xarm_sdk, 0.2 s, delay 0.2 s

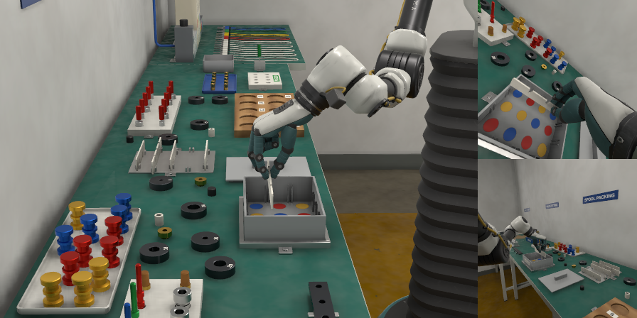R 591 -365 97, 4 -9 -100, 42 -90 10, 0, tips 15 40 124, 24 54 125, 6 53 126, -10 42 56, -22 42 51. Base. Camera 1681 34 551, -86 -37 -35, -39 92 0
arm.set_servo_cartesian([591.3, -365.3, 96.7, 174.5, 0.0, 24.9])
arm.set_gripper_position(0)
arm.move_thumb(14.9, 40.4, 124.2)
arm.move_index(24.0, 54.2, 124.8)
arm.move_middle(6.1, 53.4, 125.6)
arm.move_ring(-10.0, 41.9, 56.1)
arm.move_little(-22.0, 41.9, 50.9)
base.move(0.0, 0.0, 0.0)

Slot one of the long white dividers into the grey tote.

arm.set_servo_cartesian([589.0, -366.4, 85.5, 174.4, -2.3, 25.0])
arm.set_gripper_position(2)
arm.move_thumb(15.9, 52.0, 120.2)
arm.move_index(22.8, 49.2, 122.9)
arm.move_middle(5.6, 46.6, 122.5)
arm.move_ring(-10.5, 41.4, 56.7)
arm.move_little(-21.6, 41.9, 50.8)
base.move(0.2, 0.1, 0.0)
